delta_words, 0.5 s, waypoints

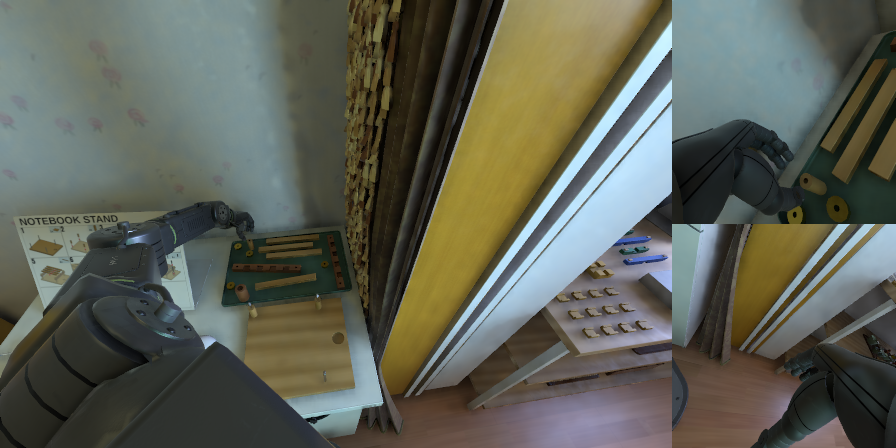R 312 861 -93, -3 100 -9, 31 10 94, 81, tips 13 -10 103, 18 89 104, 3 90 105, -11 90 102, -24 88 86. L -304 661 622, 0 100 0, -21 0 -98, 28, tips 13 -19 104, 20 -60 105, 6 -59 105, -9 -34 55, -18 -33 50. Base. Head 35 45. Camera 1493, 0 70 71, 100 0 0

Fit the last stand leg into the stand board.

R down 1 tipaway 0 L right 1 down 41 near 1 tipaway 0t500500500i500500500m500500500r500500499l501500499 E499500
